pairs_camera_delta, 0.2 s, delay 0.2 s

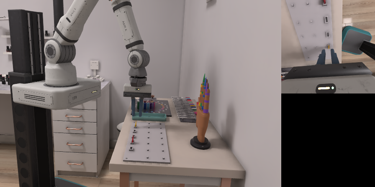R -15 82 984, -4 97 22, -100 -5 4, 18. Base. Camera 361, 3 -97 -22

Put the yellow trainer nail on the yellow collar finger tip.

position x=-4 y=+7 z=+4 rotation rx=+0.0 ry=+0.0 rz=+0.0 | base forward=+0 left=+0 turn_left=+0.0
